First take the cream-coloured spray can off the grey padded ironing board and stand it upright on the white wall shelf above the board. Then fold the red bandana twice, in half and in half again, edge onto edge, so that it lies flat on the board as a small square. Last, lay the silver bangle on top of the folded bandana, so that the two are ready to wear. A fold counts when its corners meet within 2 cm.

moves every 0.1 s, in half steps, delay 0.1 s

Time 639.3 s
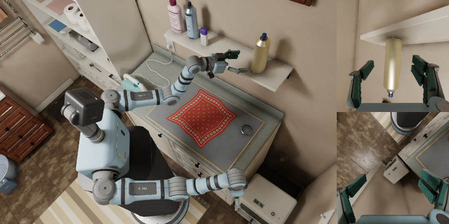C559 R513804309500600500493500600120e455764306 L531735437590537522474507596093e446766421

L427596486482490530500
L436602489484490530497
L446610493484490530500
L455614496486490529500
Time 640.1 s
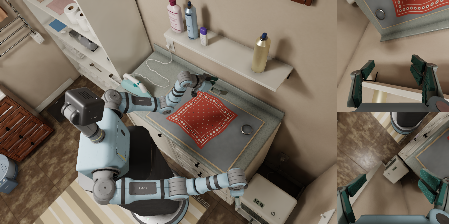C559 R513804309500600500493500600120e455764306 L508776434567571521457514589090e435786420

L473616506488492529500
L471616506488492531496
L467614508488492531500
L463610509488492531500
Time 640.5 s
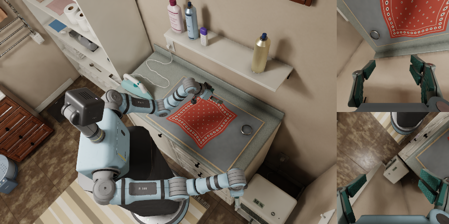C559 R513804309500600500493500600120e455764306 L502800435551584519449512585085e429793422

L461608509488492531500
L457608510486490531500
L455608511487490533500
L454606513487488533500
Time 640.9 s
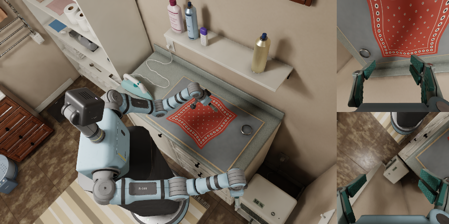C559 R513804309500600500493500600120e455764306 L494822437530594513442507581085e424797424

L454604513486488531500
L454604513486490531500
L457596510487492527500
L465578508489494520500
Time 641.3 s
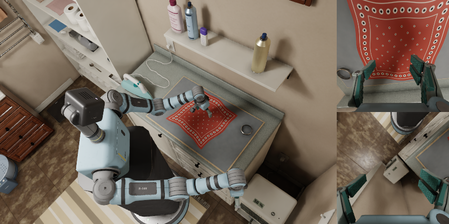C559 R513804310500600500493500600120e455764306 L485844440506600505435501576085e423797427

L478548504493496510500
hold
hold
hold
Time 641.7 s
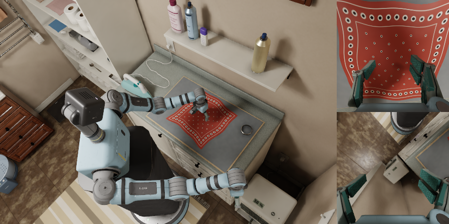C559 R513804310500600500493500600120e455764306 L480855441497600499432499574085e423796428

hold
hold
L502502501
hold
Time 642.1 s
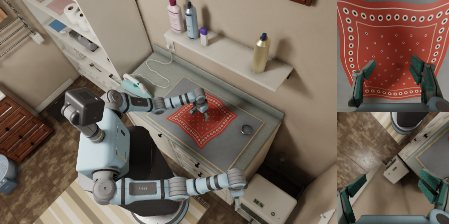C559 R513804309500600500493500600120e455764306 L480855440497600499432499574085e423796428

hold
L502502499
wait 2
L500516500502500499500
L500530500501500498500
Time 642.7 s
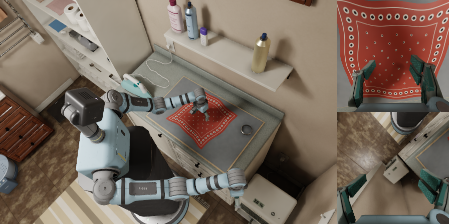C559 R513804310500600500493500600120e455764306 L480855441497600499432499574085e424796428

L502540499501500496500
L502540499501500496500
L502536499
L500528500501500498500
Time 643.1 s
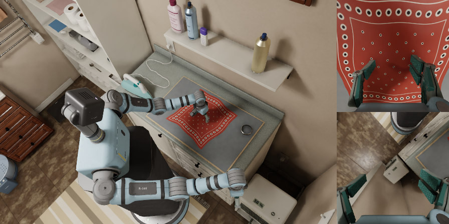C559 R513804310500600500493500600120e455764306 L480860440499600500432499574085e423797427

L501516498501510498500
L501508496501522498500
L499508496500534500497
L499508496500538500509
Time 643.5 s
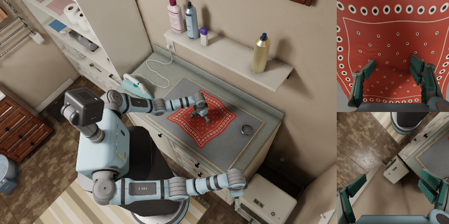C559 R513804309500600500493500600120e455764306 L481864440500600500438500578086e423797426

L498508494500542500500
L496510495500542500500
L496508495501542502497
L497508497501542502500
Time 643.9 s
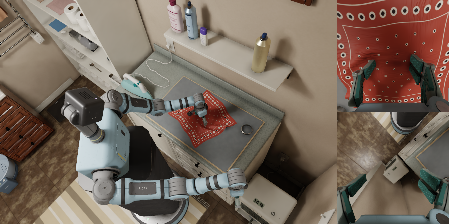C559 R513804309500600500493500600120e455764306 L480864439501600500461500592085e422798425

L497508497500540500490
L497510497500540500505
L495512497499542502507
L495512497499542502500
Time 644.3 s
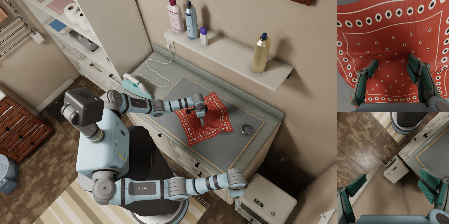C559 R512804309500600500493500600120e455764306 L480864438501600501489500599075e421799425

L498508499500542500500
L498508499500540500500
L496508499500540500500
L496508499500542500500
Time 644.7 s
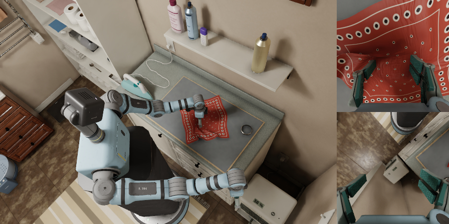C559 R513804309500600500493500600120e455764306 L479864437500600500517500598084e421799425

L496508501500542500500
L498508501501542502500
L498508501501542502500
L498508501500542500500
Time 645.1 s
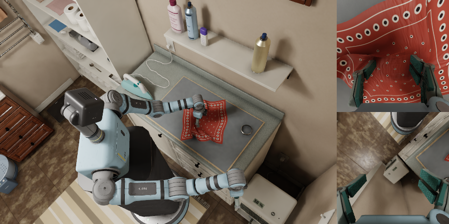C559 R513804309500600500493500600120e455764306 L478864437500600500544500590084e420800425

L496508501500540500500
L496508501500542500500
L498508501500542500500
L502508499500542500500
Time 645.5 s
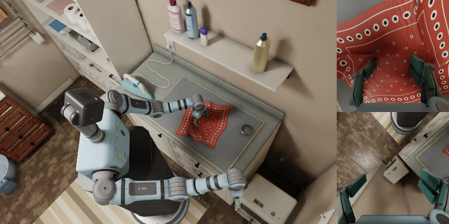C559 R513804309500600500493500600120e455764306 L478864437500600500565500576084e419800425

L506508492501540502500
L510508485501540502500
L518508476500542500500
L524508468500542500500
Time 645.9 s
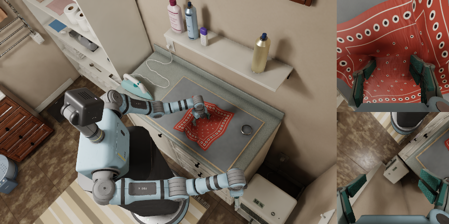C559 R512803309500600500493500600120e455764306 L479864436500600501586500552084e421800424

L532508459500538500500
L538508451498534501500
L539508449500524500500
L536508452500514500500
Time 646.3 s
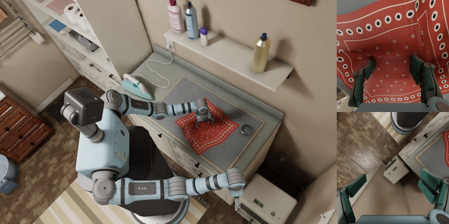C559 R512803309500600500493500600120e455764306 L484864428500600500596500527084e427796419

L522508469
hold
hold
hold
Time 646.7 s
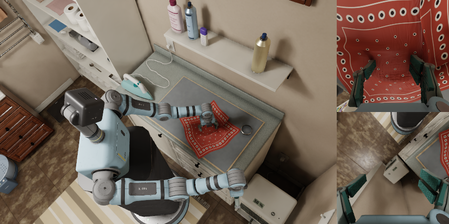C559 R513804309500600500493500600120e455764306 L489864422500600501598500521084e432792414

hold
hold
L495508506500494500500
L489508514500488500500
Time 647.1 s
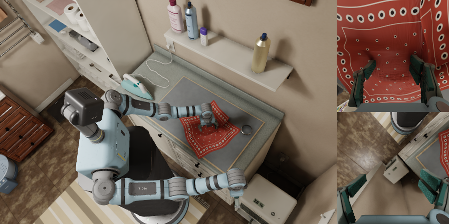C559 R513804309500600500493500600120e455764306 L489864422500600501598500521084e432792414

L485508519500484500500
L483508520498482501500
L483508520500482500500
L483508520501484502500
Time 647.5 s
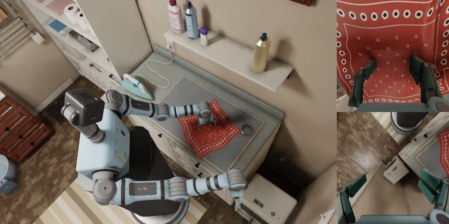C559 R513804309500600500493500600120e455764306 L487864424500600500595500531084e428795416

L483508520501484502500
L485508519500482500500
L483508520500482500500
L483508520501484502500
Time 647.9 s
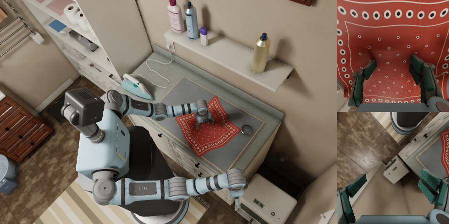C559 R513804309500600500493500600120e455764306 L483864428501600500590499543084e425798418

L483508520499484502500
L484508517501484502500
L489508514
L493508506501496502500
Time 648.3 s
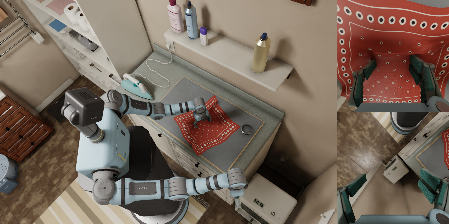C559 R513804309500600500493500600120e455764306 L480864431500600501585499553084e422799421

L497508503
hold
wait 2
L498488501
L502464499498498501503
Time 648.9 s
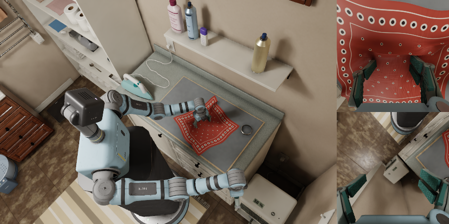C559 R513804309500600500493500600120e455764306 L480864432500600501585499553084e422800421

L512436490
L523418479500500500506
L536414465
L547414453501500502505
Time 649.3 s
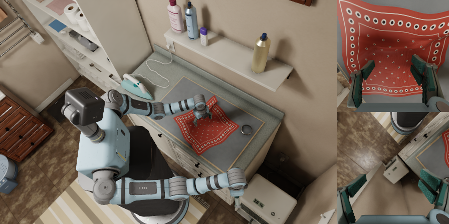C559 R513804310500600500493500600120e455764306 L481855431501600500584499554090e422799421

L553416447
L557416444499498502506
L557418446
L554420449500500500504
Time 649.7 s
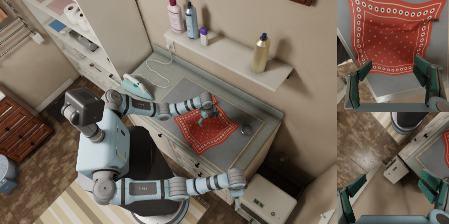C559 R513804309500600500493500600120e455764306 L493835420500600501584500554104e434790414

L549426452
L540440459
L526464474
L510486491
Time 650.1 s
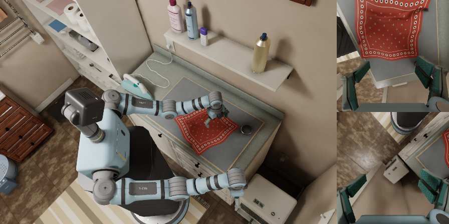C559 R513804309500600500493500600120e455764306 L502820410499600501584500554108e444775408

hold
hold
hold
hold
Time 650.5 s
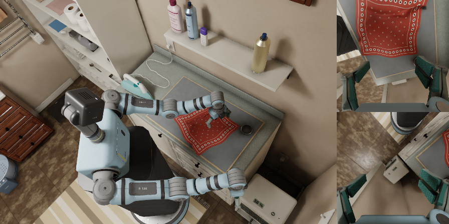C559 R513804310500600500493500600120e455764306 L504818409500600501584500554108e445773407

hold
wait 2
R500504500e502500499 L498506501e502504501
R498512501e502508499 L498514501e502512501
R498526501e502520499 L500526500e502522501
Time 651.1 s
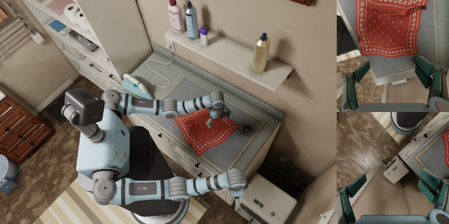C559 R513804309500600500493500600120e455765306 L504818409500600501584500554108e444774407

R500536500e502530499 L502536499e502530501
R500550500e502540499 L500548500e502540501
R500554500e500544500 L500554500e501544502
R500550500e500540500 L500550500e501540502
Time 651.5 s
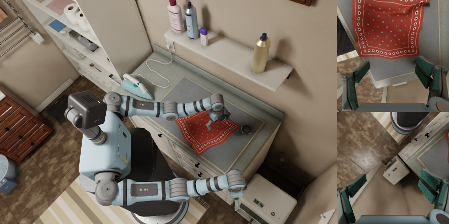C559 R513811309500600500493500600120e455772306 L503825409500600501584500554108e444780407

R500542500e502534499 L500542500e502536501
R500540500e502534499 L500538500e502536501
R500542500e502536499 L500542500e502538501
R500544500e502538499 L500544500e502540501
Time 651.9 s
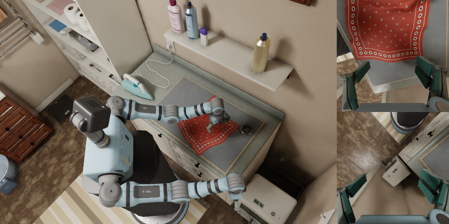C559 R513820309500600500493500600120e455780306 L503835409500600501584500554108e444789407

R500542500e502538499 L502544499e502540501
R500544500e502540499 L502544499e502540501
R500548500e502542499 L500548500e502542501
R500548500e502542499 L500548500e502542501
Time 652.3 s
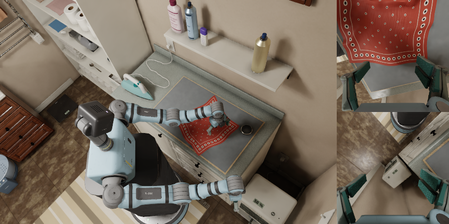C559 R513829309500600500493500600120e455789306 L504844409500600501584500554108e444798407

R500548500e502542499 L500548500e502542501
R500548500e502542499 L500548500e502542501
R500546500e502540499 L500546500e501542502
R498542501e502538499 L500542500e502540501
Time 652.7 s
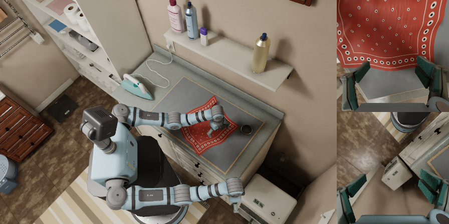C559 R513839309500600500493500600120e455799306 L504853409500600501584500554108e444808407

R498530501e502532501 L500530500e502534501
R500516500e502514501 L500516500e502518501
hold
hold
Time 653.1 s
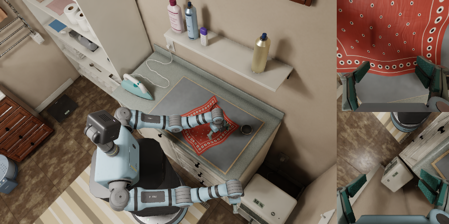C559 R513845309500600500493500600120e455806306 L504859409500600501584500554108e445815407

hold
hold
L500506500
L498518501
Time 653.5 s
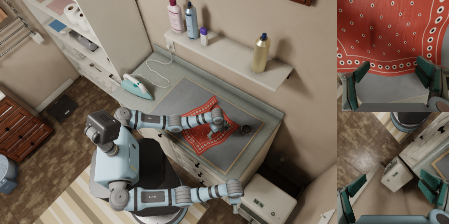C559 R513845309500600500493500600120e455806306 L504859409500600501584500554108e445815407

L498530501
L498536501500498500500
L498532501
L494520493500502500500
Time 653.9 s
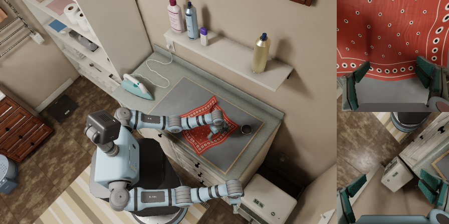C559 R513845309500600500493500600120e455806306 L503865409500600501584500555108e444816407

L490510486
L486504481500506500500
L486504479500506500500
L486506481500506500500
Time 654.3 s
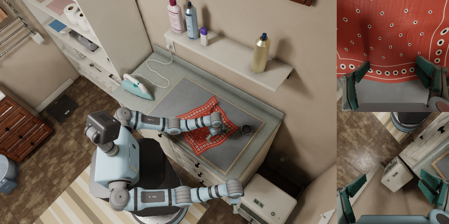C559 R513845309500600500493500600120e455806306 L501866407500600501585500552108e442820406

L486506481500508500500
L488504479498510501500
L489504478500510500500
L491504478501512502500
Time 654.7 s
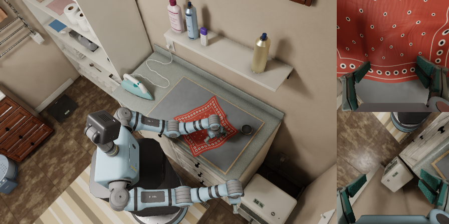C559 R513845309500600500493500600120e455806306 L499866403500600500588500548108e440823403

L493504477501514502500
L497504476500516500500
L502504477500518500500
L506504479500520500500
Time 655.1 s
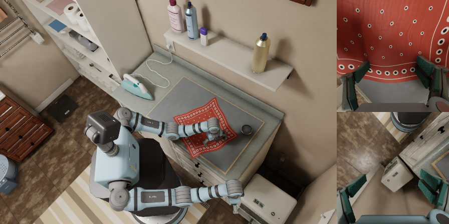C559 R513845309500600500493500600120e455806306 L498866398500600500593500538108e439824400

L507504481500518500500
L505504488500512500500
L503504495
hold
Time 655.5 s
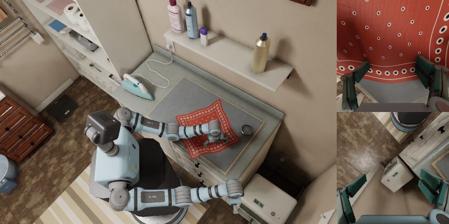C559 R513845309500600500493500600120e455806306 L499866395500600501596500528108e440822398

hold
R500504521506510505500 L502492501
R500506542511518509500 L506480505
R494508558516526512500 L513472509498502499500
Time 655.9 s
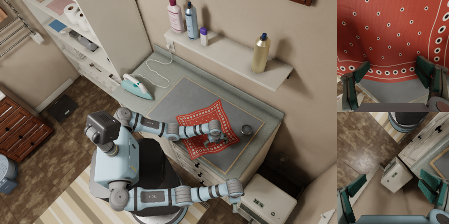C559 R513845312498600502497498600120e456805306 L499865395500600501596500528108e440822398

R490510565518530513494 L524470518495502497500
R487510568518534513500 L539478541486502496500
R485510569519534515485 L552484564479500492487
R483510570519534515500 L546486585472496489500
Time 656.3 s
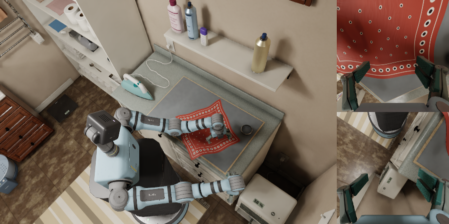C559 R510847325490598515520487597112e457799309 L505859401502600494596500526108e444816402

R483508570519534515486 L527484594469492488475
R481506570519534515500 L497478597471492486500
R481504570519532515486 L471476594475496486486
R480504568520532517500 L447480584482498487500
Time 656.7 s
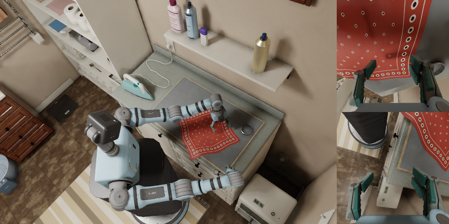C559 R507848339485594530544479587091e456799312 L508855419510596475595498531080e445811420

R482504568522532517487 L436484579486498487482
R484502567520532519500 L426490576488498489500
R484502567520530519487 L423494572489498491493
R487502568521530521500 L418504568490498495500
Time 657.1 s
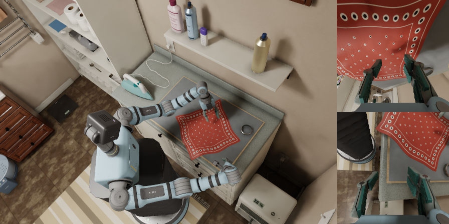C559 R503848353482587546565476572071e455803315 L495851435520592466594491533055e432822438

R487504568519530522489 L418514563491500498500
R487508570519532522500 L424518555496504501500
R489510570518532520500 L440514543499506504500
R489514570518532520500 L463510523
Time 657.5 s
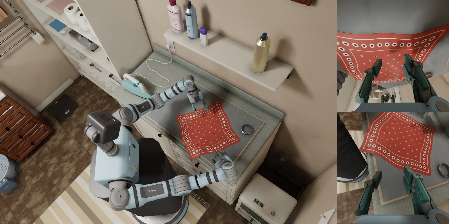C559 R500849367481578560582479554054e453806318 L480853448523590463594490533055e415826454

R490518572518532520500
R490520565517530516500
R490520557514526513500 L499502498501500502500
R494514535509516508500
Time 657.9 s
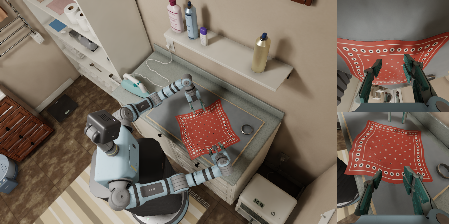C559 R498851380485569570592484536054e449813323 L477853449521590462594491532055e411826457

hold
R501502502502502499500 L500502500
hold
hold
